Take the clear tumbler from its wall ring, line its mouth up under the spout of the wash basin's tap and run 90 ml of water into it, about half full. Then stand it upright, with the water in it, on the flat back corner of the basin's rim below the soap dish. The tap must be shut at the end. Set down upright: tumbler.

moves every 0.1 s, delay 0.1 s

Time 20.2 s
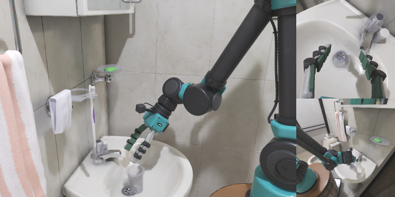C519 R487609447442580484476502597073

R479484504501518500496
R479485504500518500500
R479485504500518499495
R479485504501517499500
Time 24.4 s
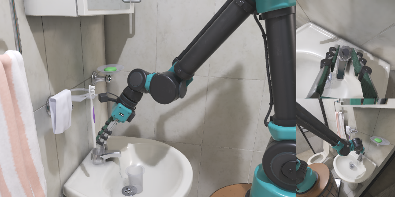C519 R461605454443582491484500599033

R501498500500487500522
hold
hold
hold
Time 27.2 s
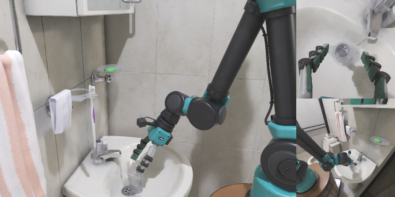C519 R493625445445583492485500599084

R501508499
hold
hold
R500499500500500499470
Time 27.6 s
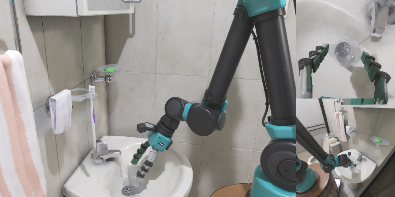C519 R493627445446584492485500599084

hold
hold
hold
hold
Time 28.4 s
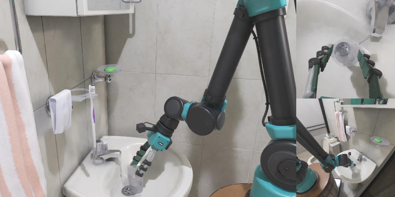C519 R493627445446584492485500599063

hold
R497493506499501498500
R494488512498502495500
R492488513498502493500
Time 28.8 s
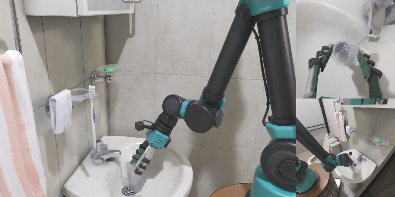C519 R492624448450586491486503599063

R489490512499502494500
R486493510499502496500
R483496509499501497500
R482498509499500497500
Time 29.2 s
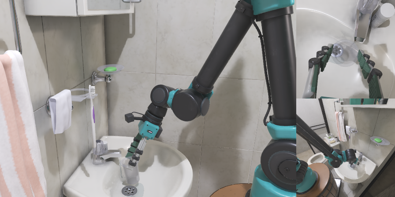C519 R486622453456589490489506599063

R483499508500500497500
R490499505500500498500
R497498501
R500498500
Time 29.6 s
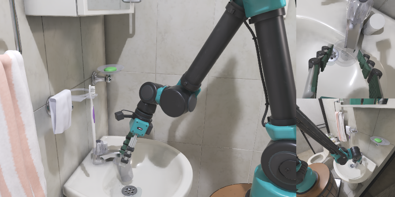C519 R481622455459591489489506599063

hold
hold
hold
hold
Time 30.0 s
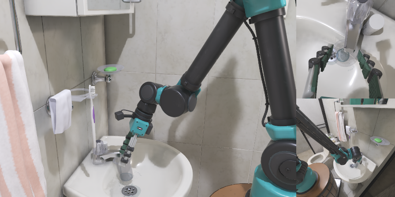C519 R481622455459591490489506599063

hold
hold
hold
hold
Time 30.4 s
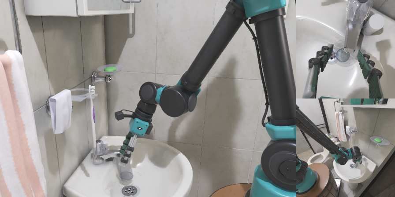C519 R481622455459591490489506599063

hold
hold
hold
hold
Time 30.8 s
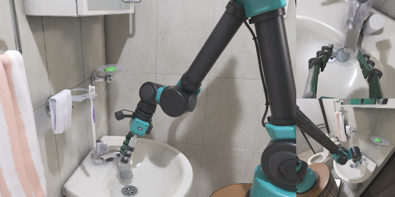C519 R481622455459591490489506599064

hold
hold
hold
hold
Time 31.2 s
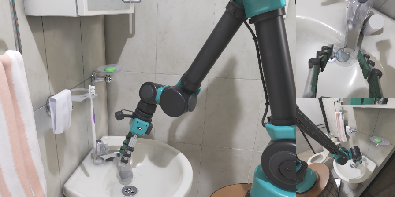C519 R481622455459591490489506599064

hold
hold
hold
hold
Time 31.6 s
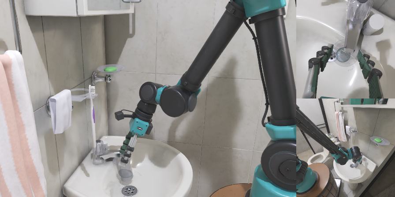C519 R481622455459591490489506599064

hold
hold
hold
hold
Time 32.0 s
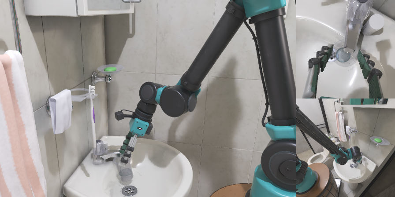C519 R481622455459591490489506599064

hold
hold
hold
hold
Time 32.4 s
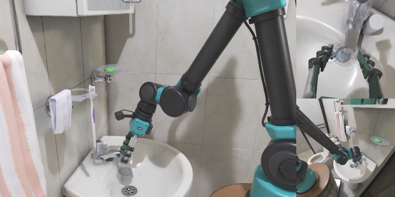C519 R481622455459591490489506599064

hold
hold
hold
hold
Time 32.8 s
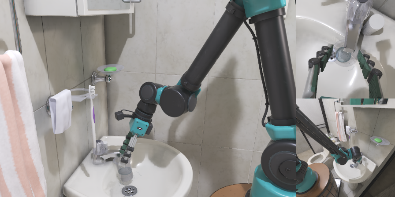C519 R481622455459591490489506599064

hold
hold
hold
hold
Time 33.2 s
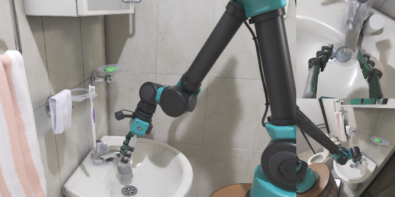C519 R481622455459591490489506599064

hold
hold
hold
hold
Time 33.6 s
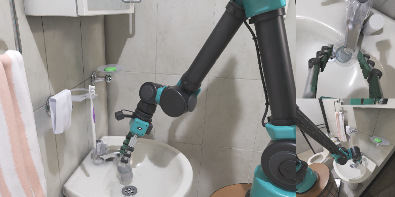C519 R481622455459591490489506599064

hold
hold
hold
hold
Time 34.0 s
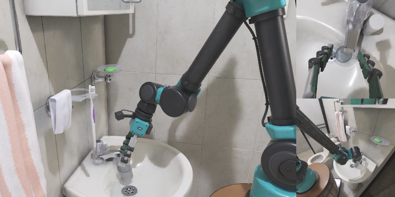C519 R481622455459591490489506599064

hold
hold
hold
hold
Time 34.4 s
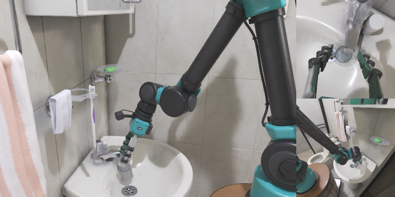C519 R481622455459591490489506599064

hold
hold
hold
hold
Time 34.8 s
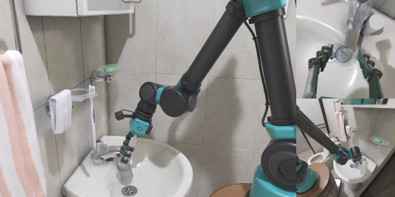C519 R481622455459591490489506599064

hold
hold
R514497501501500503500
R528496503501500505500
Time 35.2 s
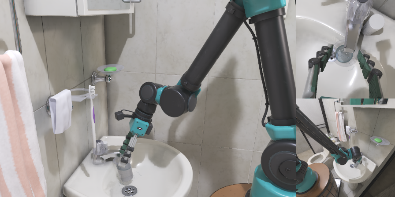C519 R483622455458590490488506599064

R534494504501500506500
R531492505501501506500
R521482507502503505500
R509472511502505504500
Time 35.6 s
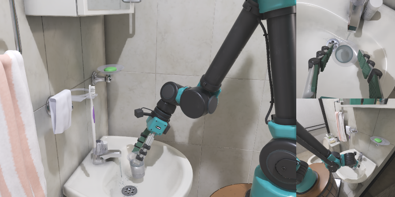C519 R495617458449586492490503599064

R501466513502507504500
R498463514501508505500
R496464515501508506500
R493468516502509505500
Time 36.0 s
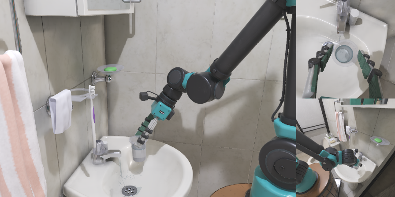C519 R495604463445583498499502600064

R486478519502510503500
R479488522501512502500
R473495523500513501500
R470500522500512500500
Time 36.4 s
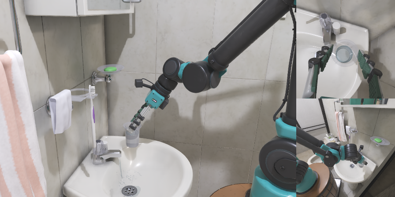C519 R487596473443581510518500598064

R468502518501507500500
R468503512501503501500
R470504508
R473505506
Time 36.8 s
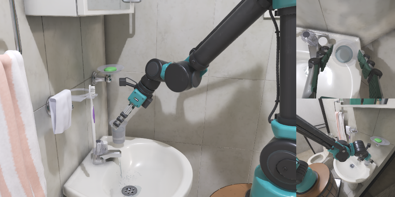C519 R473598480443581515525500597064

R481506504
R490507501
R497507500
R500506500
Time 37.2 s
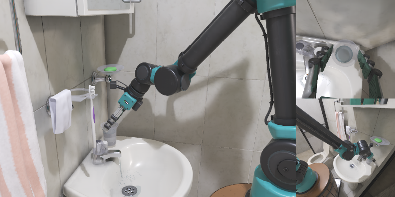C519 R467602481443581515525500597064

R501503499
hold
hold
hold
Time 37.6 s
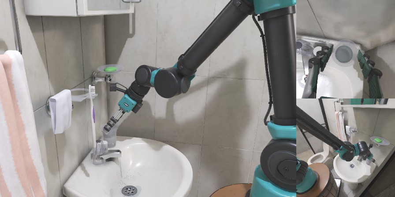C519 R467603481443581515525500597064

R500499500500500500518
hold
hold
hold
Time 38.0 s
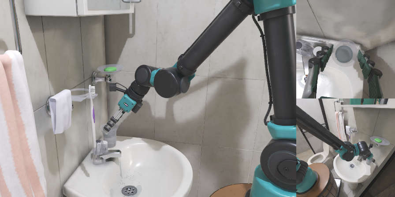C519 R467603481443581515525500597064

hold
hold
hold
hold
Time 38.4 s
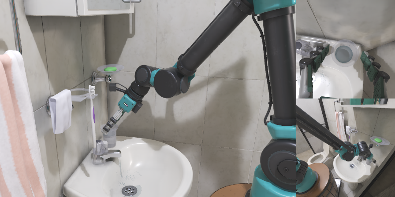C519 R467603481443581515525500597082

R502492499
R505477498
R507471490500498500491
R505479475500493500500
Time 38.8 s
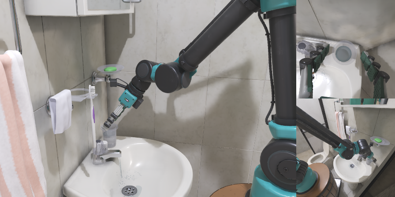C519 R468596479443581514524500597082

R502491461500489500481
R500498453500487499500
R499502454499487499474
R497504463499489500500
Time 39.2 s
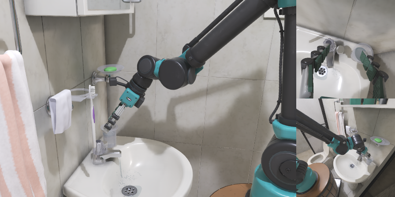C519 R469594463443582505508499600075

R494508474499492500500
R490515485
R487519494
R487519498500499500500
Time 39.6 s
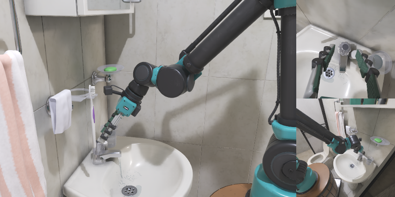C519 R464601454443582500499500600056

R490514499
R495506500
hold
hold
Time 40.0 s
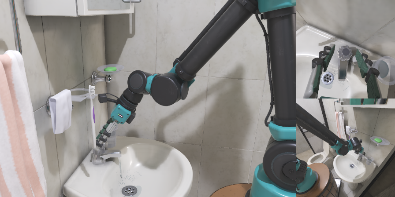C519 R461605454443582499499500600056

hold
R500499499500500500470
hold
hold
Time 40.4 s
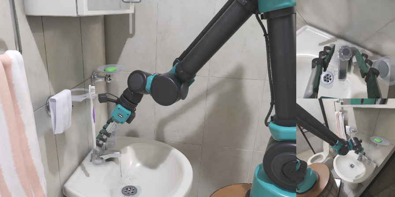C519 R461605454443582499499500600056

R501498500
hold
hold
hold
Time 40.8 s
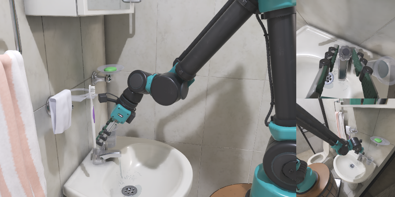C519 R461605454443582499499500600036

hold
hold
hold
R501499499500502500500
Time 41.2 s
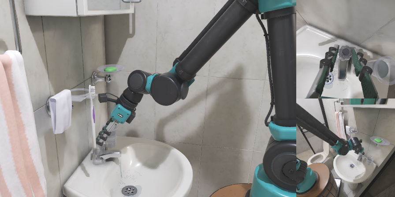C519 R461605454443582499499500600035

R500499499500509500500
R500499499500515500500
R500499499500517500500
R500499499500517500500
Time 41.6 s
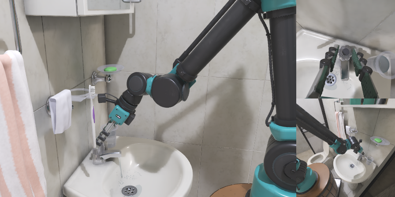C519 R461605454443582508514500599035

R500499499500517500500
R500499499500517500500
R500499499500517500500
R500499499500517500500
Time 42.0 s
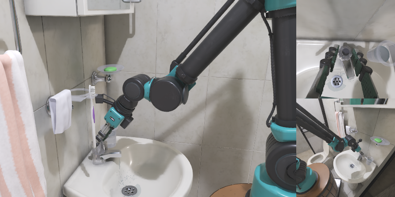C519 R461605453448582525543500590035

R500499499500516500500
R500499499500514500500
R500499499500508501500
hold
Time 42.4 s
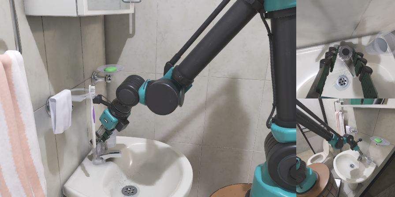C519 R461605453453582533558500582035

hold
R500499500499503500524
hold
hold
